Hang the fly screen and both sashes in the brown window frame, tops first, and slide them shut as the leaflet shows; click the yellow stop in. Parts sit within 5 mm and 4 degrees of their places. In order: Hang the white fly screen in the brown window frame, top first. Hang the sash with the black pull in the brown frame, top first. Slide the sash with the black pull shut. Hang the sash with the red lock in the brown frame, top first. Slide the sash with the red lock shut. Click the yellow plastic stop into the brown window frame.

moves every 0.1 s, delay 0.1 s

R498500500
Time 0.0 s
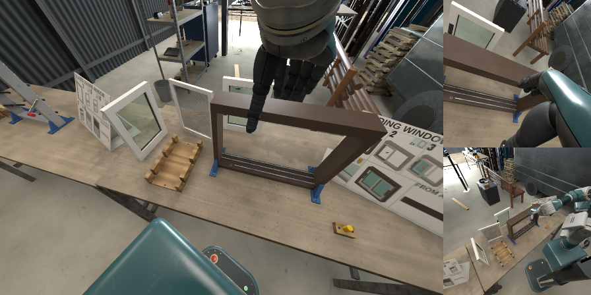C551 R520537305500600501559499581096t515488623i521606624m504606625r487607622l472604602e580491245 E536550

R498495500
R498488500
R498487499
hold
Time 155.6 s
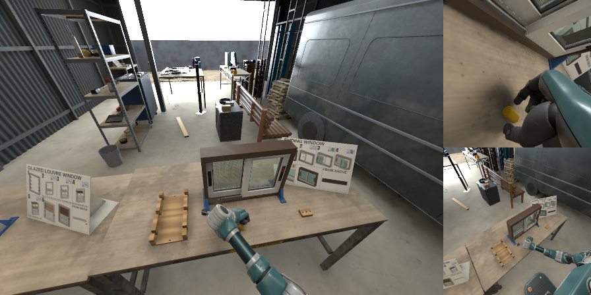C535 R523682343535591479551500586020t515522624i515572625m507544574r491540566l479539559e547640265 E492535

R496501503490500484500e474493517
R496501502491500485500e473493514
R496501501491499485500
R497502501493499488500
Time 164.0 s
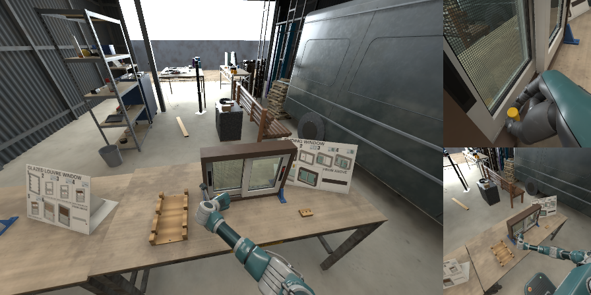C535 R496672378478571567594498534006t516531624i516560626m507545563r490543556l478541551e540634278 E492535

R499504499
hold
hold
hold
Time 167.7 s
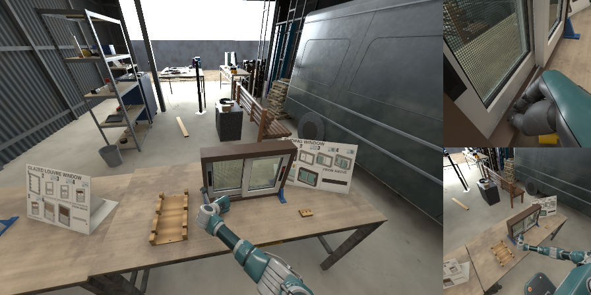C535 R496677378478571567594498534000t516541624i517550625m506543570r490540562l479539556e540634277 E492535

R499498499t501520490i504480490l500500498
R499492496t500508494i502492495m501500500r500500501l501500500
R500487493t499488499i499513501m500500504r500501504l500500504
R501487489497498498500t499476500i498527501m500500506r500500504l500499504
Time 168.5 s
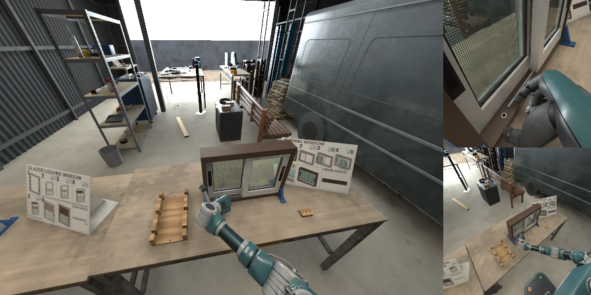C535 R497673372478579556592498539027t515517623i515577626m506543574r490540564l479539558e543635276 E492535

R501502487485492492500i500499500
R502502487484492493500t500502500
R501503487484492493500i500498499
R501503489486493493500
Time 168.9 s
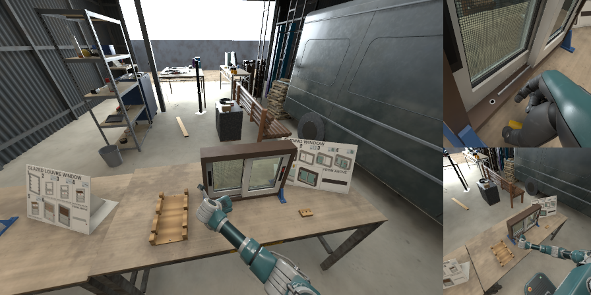C535 R498675366481591536587498550026t515518624i515576626m506543574r490540566l479539559e545634277 E492535

R500502490488494494500t500501500
Ri500499500
R500500497497499499500
hold
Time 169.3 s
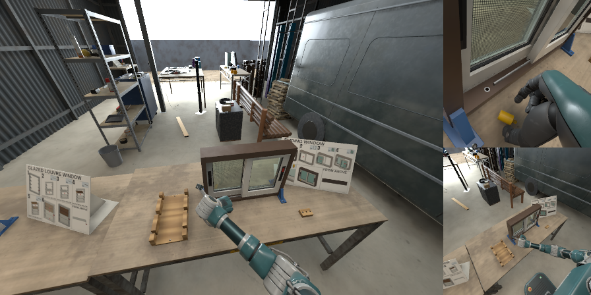C535 R499676363485596522583500556024t515519624i515575625m506543574r490540566l479539559e544633279 E492535

Rt500501501i500499500
hold
R499504500t500501500
R499510502e493503496
R499514503500499500500e489504493
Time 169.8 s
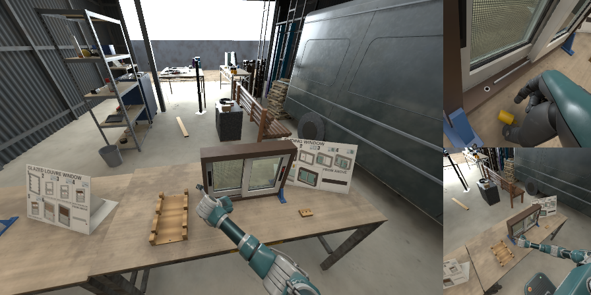C535 R499677363486597522583500555023t515520625i515574626m506543574r490540566l479539559e544633279 E492535

R499515502e489504493
R499512502e493502496
R500510500
R500505500
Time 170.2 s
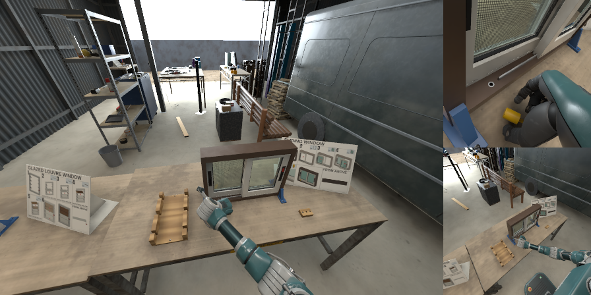C535 R499683365485597521583500556023t515520624i515574626m506543574r490540566l479539559e540634277 E492535

R499502499
R498500499501500500500
hold
hold
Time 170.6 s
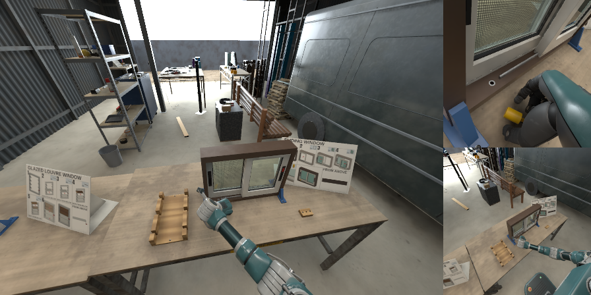C535 R499684365485596522583500556023t515520624i515574626m506543574r490540566l479539559e540635276 E492535

Rt500502500i500497500
Rt500504500i500495500
hold
Rt500504500i500495500
Rt500503500i500495500
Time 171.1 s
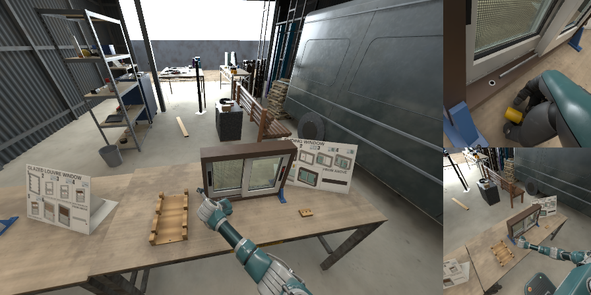C535 R499684365485596522583500556017t515524624i516570626m506543574r490540566l479539559e540635276 E492535

Rt499503500i499494500
Rt500503500i500494500
Rt500504500i500494499
Rt500504500i501493499
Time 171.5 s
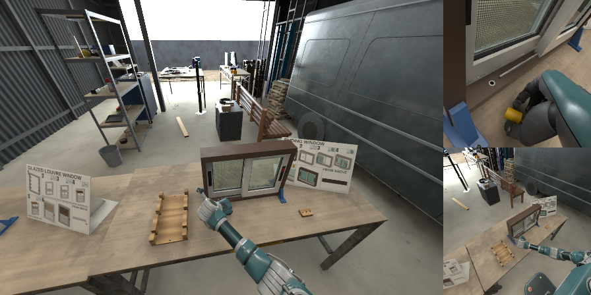C535 R499684365485596522583500556011t515527624i515564626m506543574r490540566l479539559e540635276 E492535

Rt500504500i501494500
Rt500504500i500496500
Rt500502499i500499499
R500500499t500507498i501493497m500500499r500501499l500500499
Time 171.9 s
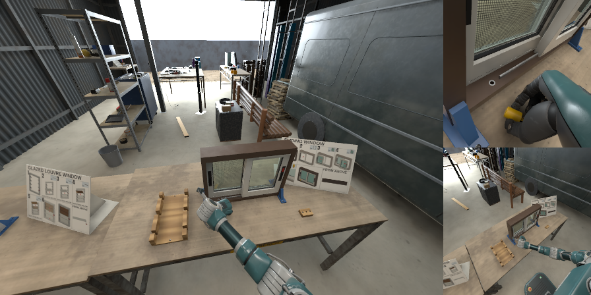C535 R499684365485596522583500556006t515530625i516560626m506543574r490540566l479539559e540635276 E492535

Rt501512496i502488495m500500497r500500497l501500497
Rt501514496i502488496
Rt500511497i501490497m500500497r500500497
Rt500506499i501494499m500500497r500500497l501500498
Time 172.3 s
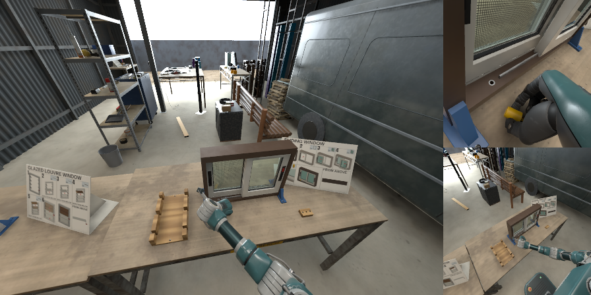C535 R499684364485596522583500556005t515531624i516559625m506543571r491540563l479539557e540635276 E492535

Rt500505499i501495499m500500497l500500498
Rm500500497r500500497l500500498
Rm500500497l500501498
Rm500500497r499501498
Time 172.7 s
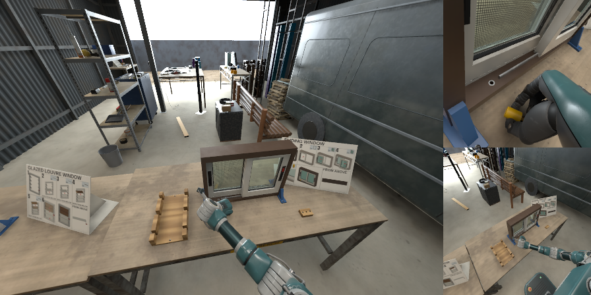C535 R499684364485596522583500556006t515531624i516559625m506544568r491540560l479539554e540635276 E492535

hold
hold
R500496498m500501499r500502499l500501499
R501493497
R502491496
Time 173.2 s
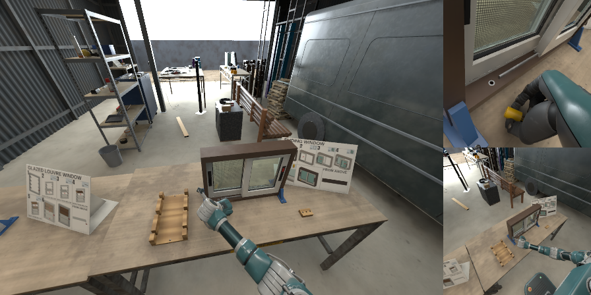C535 R499683364485596522583500556006t515530624i516559625m506544565r490541558l479540553e540635276 E492535

R502492496
R501494498
hold
hold
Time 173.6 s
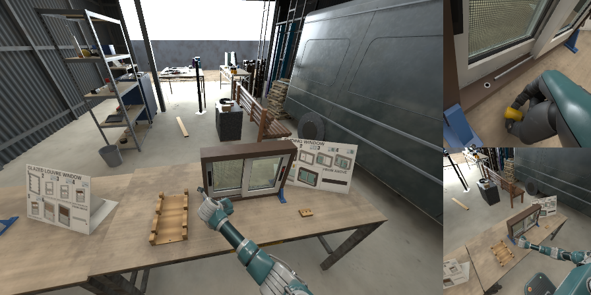C535 R500680363485596522583500556006t515530624i516559625m506545565r490542558l479541552e542635275 E492535

hold
R508499491500497500500
R518499482500493500500
R527500475500491500500t501506499i500494498
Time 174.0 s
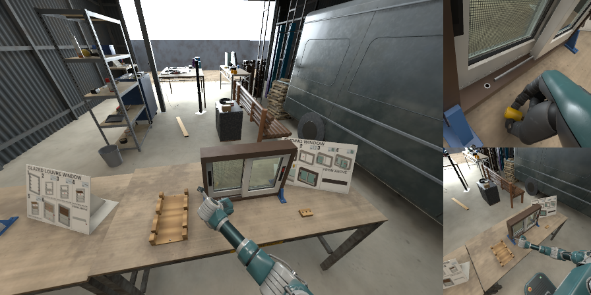C535 R500680363485596522582500557006t515530624i516559625m506545565r490542558l479541552e543635274 E492535

R528500473500490500500t501505499e533509467
R529500473500489500500e526510460
R529500473500489500500i501495498e520510455
R529500474501490500500e518507455
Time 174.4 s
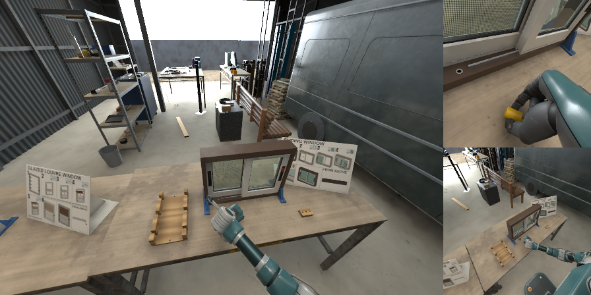C535 R511680353482597519573500568006t515530624i516559625m507545565r490542558l479541552e556639262 E492535

R528501475501490499500t501507498i501494498e516504458
R521503481500492499500t501505499i501495499e514501469
R513505487500495500500t501506498i501494498e510500482
R505507494t501505499i501494498
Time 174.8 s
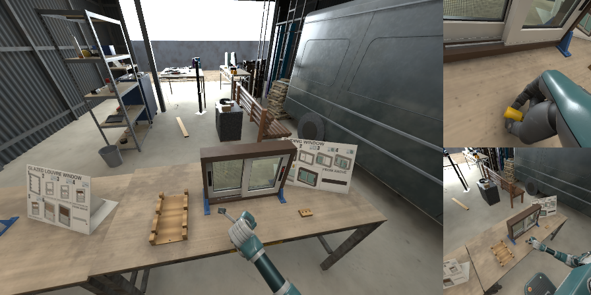C535 R522681344480597517564500577006t516531624i516559625m507545565r490542558l479541552e562641246 E492535

R501507497t500505499
R499505499
Ri500495499
hold
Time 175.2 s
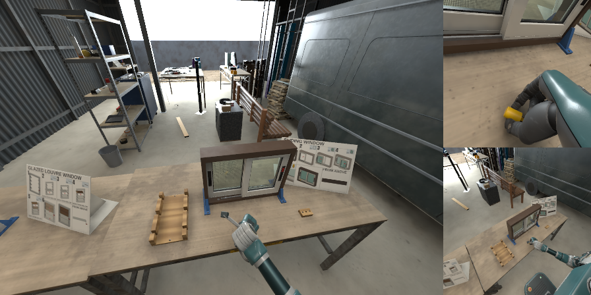C535 R524684342479596516562500578006t516530624i516559625m507545565r490542558l479541552e564641244 E492535

hold
hold
Rt500503499i500497499
Rt500499500i500500499
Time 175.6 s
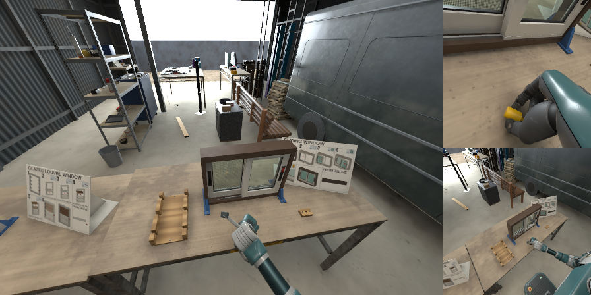C535 R524684342479596516562500578006t516530624i516559625m507545565r490542558l479541552e564641244 E492535

R500499499i500501500
Rt500498500i500502500
Rt500498500i500502500
Rt500497500i499503500
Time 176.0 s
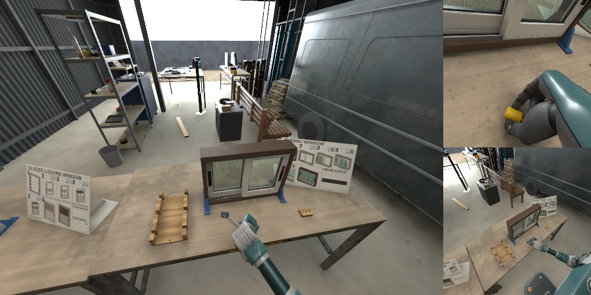C535 R524684342479596516562500578009t515528624i516561625m507545565r490542558l479541552e564641244 E492535

Rt500493500i499510500m500499503r500499502l500499502
Rt500495500m500499505r500499505l501498503
Rm500500504r500499504l500498505
Rm500501504r500500504
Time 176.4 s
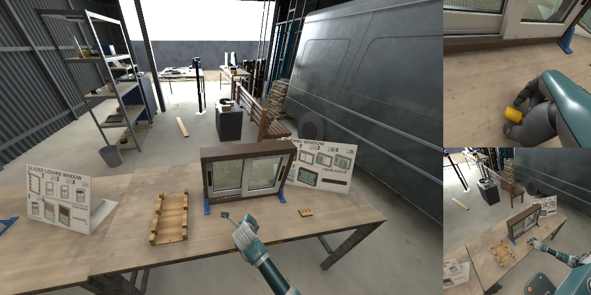C535 R524684342479596516562500578019t515523624i515570625m507544568r490541561l479539555e564641244 E492535

Rm500501503r500500502l500500503
Rr500500502
Rm500500502r500500502l501500502
R499498499
R499497500499500498500m500500502r500499501l500500501
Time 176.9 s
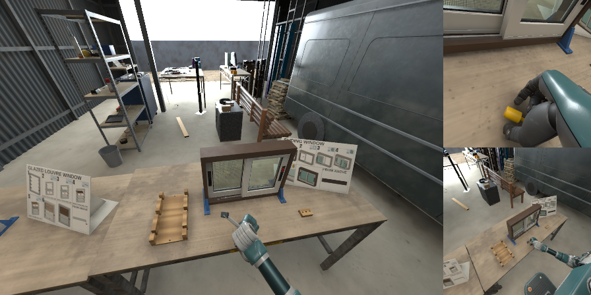C535 R524684342479596516562500578020t515522624i515572625m507544572r490541564l479539559e564641244 E492535

R498496500497500495500r500499501e491502505
R497496501494500491500m500499501e480504508
R496497501490499488500e475504515
R495498502488499485500
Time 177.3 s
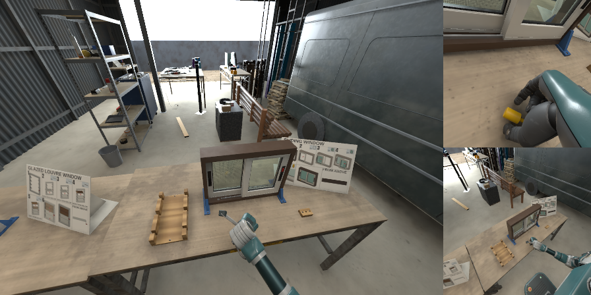C535 R524683342485598512562499578020t515522624i515571625m507544574r490540566l479539560e560642246 E492535

R495500503488499484500
R495500503488500483500
R496500502488500483500
R495500502487499484500
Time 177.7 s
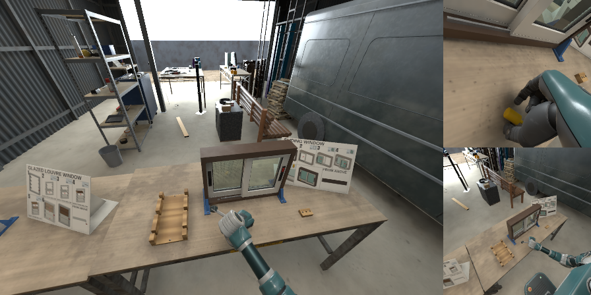C535 R523682343509599494561499579020t515522624i515571625m507543574r490540566l479539560e550641258 E492535

R496500502487499484500
R495500502488499484500
R496501502488499483500e475492522
R496501502488500484500e471492519
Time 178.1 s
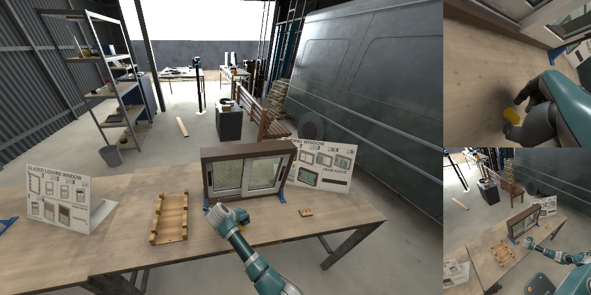C535 R522683343531592478560499580020t515522624i515571625m507543574r490540566l479539560e542639268 E492535

R496501502487500484500e471490519
R496501501488499484500e473489519
R495502501489499485500e478487521
R496503501491499489500e486488520
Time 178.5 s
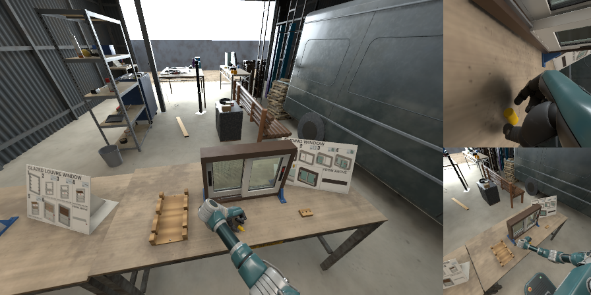C535 R522683344548580464560500580020t515522624i515571625m507543574r490540566l479539560e533636273 E492535

R499504501495500493500e494491515
R500504499e499495508
hold
hold
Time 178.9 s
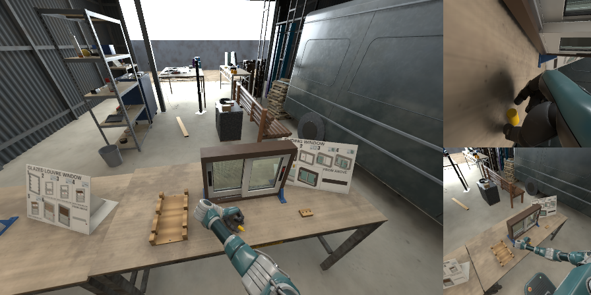C535 R522684344557571458559500581020t515522624i515571625m507543574r490540566l479539560e530632279 E492535

hold
R498499500t500505500i500495500
R497499500
Ri500495500
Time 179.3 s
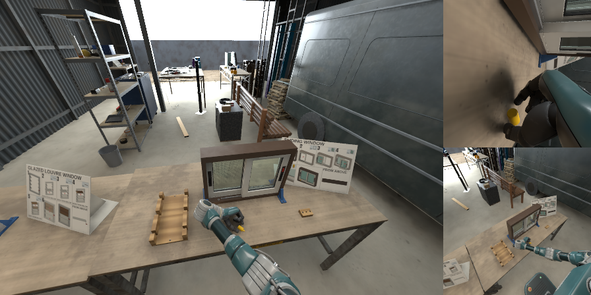C535 R521684344557571458559500581017t515524624i515569625m507543574r490540566l479539560e530632279 E492535

Rt500504500i501495500
Rt500504500i501495500
Rt500504500i501495500
Rt500504500i500495500
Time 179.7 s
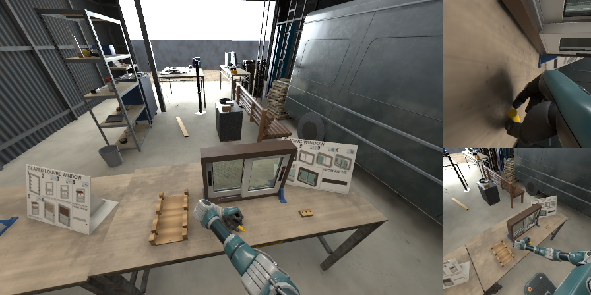C535 R521684344557571458559500581008t515529624i516563625m507543574r490540566l479539560e529632279 E492535

Rt500504500i500495500
Rt499500500i500499500
Rt500506498i501493498r500500499l500500499
Rt501513496i502487495m500500497r500500497l501500497
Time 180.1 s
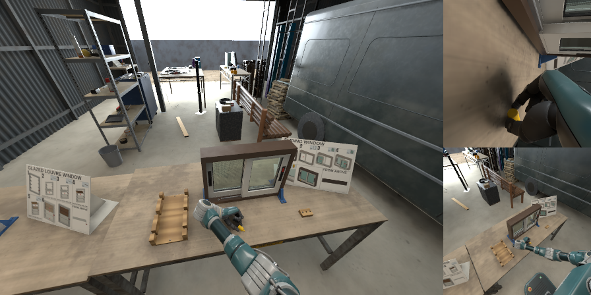C535 R521684344557571458559500581006t515530625i516561626m507543574r490540566l479539560e529632279 E492535

Rt502518494i503484494
Rm500500497r500500497
R499496499t502518494i503484494m500500497r500500497l501501497
R499491499t502517495i502484494m500500497
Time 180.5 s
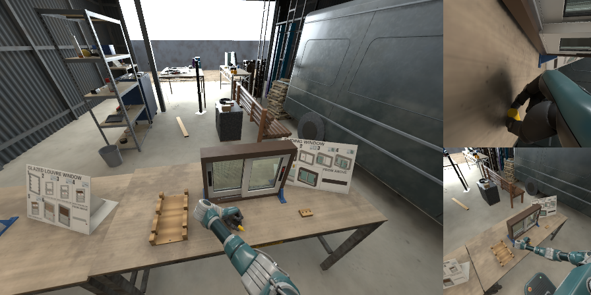C535 R521684344557571458559500581004t515532624i517559625m507543571r490540562l479539557e529632279 E492535

R500485499m500500497r500500497
R500480498m500500497r500500497l500500498
R500481499e500501499
Rm500500497r499501498l500500498
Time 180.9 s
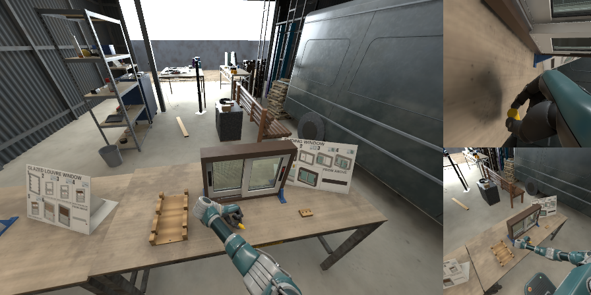C535 R521678344557571459559500581004t515532624i517559625m507543567r491540559l479540554e531632279 E492535

R499497499
hold
Rm500501498r500501499l500501499
R497499500501500500500
R483501503505501502500e493495506
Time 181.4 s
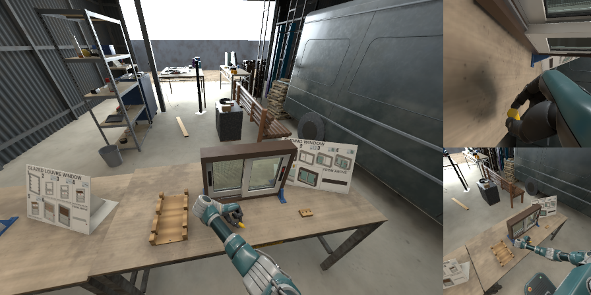C535 R521676344557571458559500580004t515532624i517559625m507544564r490541557l479540552e530632279 E492535

R466503506510502505500t503517494m500501499r500501499l500501499e488491512
R453503508515503508500e484487515
R450502508517503509500e483486514
R452499506517503509500e483487512
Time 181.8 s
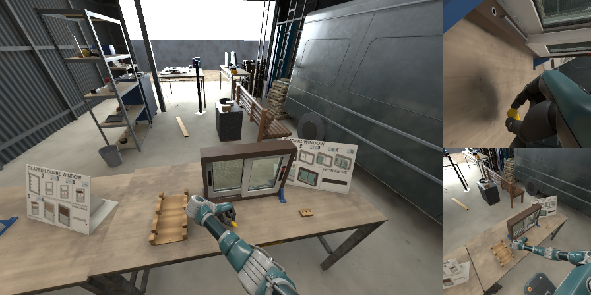C535 R507678347550580468562492578005t516532624i517560625m507545562r490542556l478542551e524628283 E492535

R455498505517503510500e484489510
R458495504517503510500e487490509
R461493503517503511500e489490508
R465492502516503511500e493492507
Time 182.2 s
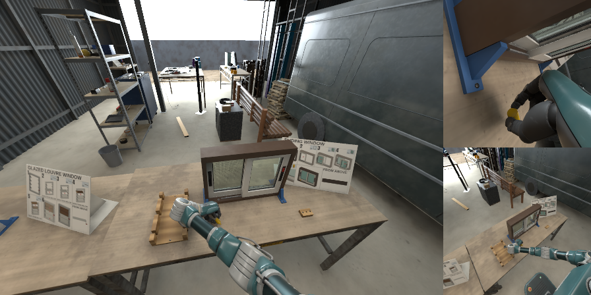C535 R491677350540591485566483573005t516532624i517560625m507545562r490542556l478542551e520625286 E492535

R469490501516503511500e495494504
R473489500516503511500e497499501
R477487500516504512500e500501499
R483487500515504512500e505502500
